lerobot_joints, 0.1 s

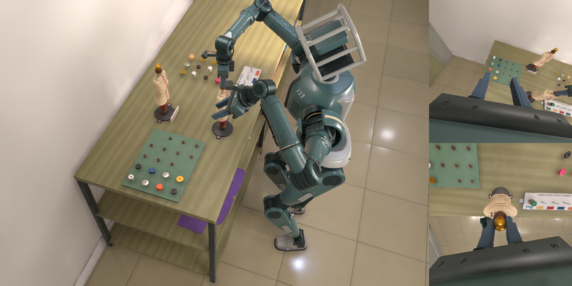R joints 119 32 -103 100 -65 89 65, 434 -114 321, -1 0 -100, -1 -100 0, 26. L joints 144 65 -95 114 -82 84 43, 433 257 531, 72 -13 -68, -17 -98 0, 44. Torso joints 383. Base. Camera 364 1243 1585, 5 -62 -78, -100 -8 0
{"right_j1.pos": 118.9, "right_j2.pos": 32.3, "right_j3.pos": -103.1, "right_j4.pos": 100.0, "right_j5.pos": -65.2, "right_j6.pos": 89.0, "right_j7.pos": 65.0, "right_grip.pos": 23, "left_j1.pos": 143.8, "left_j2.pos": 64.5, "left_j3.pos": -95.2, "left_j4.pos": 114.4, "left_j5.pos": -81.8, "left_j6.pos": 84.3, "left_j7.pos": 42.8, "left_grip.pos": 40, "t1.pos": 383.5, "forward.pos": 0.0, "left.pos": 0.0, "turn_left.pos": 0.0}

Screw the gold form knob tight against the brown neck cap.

{"right_j1.pos": 121.4, "right_j2.pos": 31.7, "right_j3.pos": -106.3, "right_j4.pos": 100.0, "right_j5.pos": -64.1, "right_j6.pos": 87.0, "right_j7.pos": 92.9, "right_grip.pos": 0, "left_j1.pos": 143.8, "left_j2.pos": 64.4, "left_j3.pos": -95.2, "left_j4.pos": 114.3, "left_j5.pos": -81.8, "left_j6.pos": 84.3, "left_j7.pos": 42.7, "left_grip.pos": 40, "t1.pos": 383.4, "forward.pos": 0.0, "left.pos": 0.2, "turn_left.pos": 0.0}
